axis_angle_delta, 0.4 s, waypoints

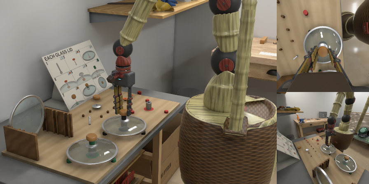R 451 8 109, -1 -1 -100, -95 30 1, 40. Base. Camera -52 1391 772, 28 -89 -37, -95 -30 1

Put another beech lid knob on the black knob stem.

position: 0.1 0.0 -0.1; rotation: 0.00 -0.02 -1.00 51.0; gripper: 3.2
base: 0.0 0.0 0.0
